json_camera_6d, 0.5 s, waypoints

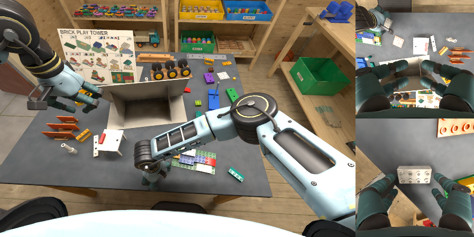R -79 238 611, 7 60 80, 56 -69 46, 75, tips 18 -46 131, 19 46 131, -19 45 131, -19 -46 131. L -264 -29 421, 2 55 84, -100 -3 5, 21, tips 19 19 109, 19 -19 109, -19 -19 109, -19 19 109. Base. Head 4 56. Camera 1466, 0 -56 -83
{"right": {"position": [-0.079, 0.238, 0.611], "rotation": [-0.828, -0.412, 0.381, 0.557, -0.689, 0.464], "gripper": 0.075, "thumb": [0.018, -0.046, 0.131], "index": [0.019, 0.046, 0.131], "middle": [-0.019, 0.045, 0.131], "ring": [-0.019, -0.046, 0.131]}, "left": {"position": [-0.264, -0.029, 0.421], "rotation": [-0.049, 0.835, -0.548, -0.999, -0.028, 0.046], "gripper": 0.021, "thumb": [0.019, 0.019, 0.109], "index": [0.019, -0.019, 0.109], "middle": [-0.019, -0.019, 0.109], "ring": [-0.019, 0.019, 0.109]}, "base": [0.000, 0.000, 0.000], "head": [0.072, 0.978]}

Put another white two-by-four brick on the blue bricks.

{"right": {"position": [-0.079, 0.240, 0.614], "rotation": [-0.828, -0.414, 0.379, 0.557, -0.688, 0.465], "gripper": 0.046, "thumb": [0.018, -0.035, 0.131], "index": [0.019, 0.035, 0.131], "middle": [-0.019, 0.036, 0.131], "ring": [-0.019, -0.035, 0.131]}, "left": {"position": [-0.264, -0.029, 0.421], "rotation": [-0.048, 0.835, -0.548, -0.999, -0.028, 0.046], "gripper": 0.021, "thumb": [0.019, 0.019, 0.109], "index": [0.019, -0.019, 0.109], "middle": [-0.019, -0.019, 0.109], "ring": [-0.019, 0.019, 0.109]}, "base": [0.000, 0.000, 0.000], "head": [0.072, 0.978]}
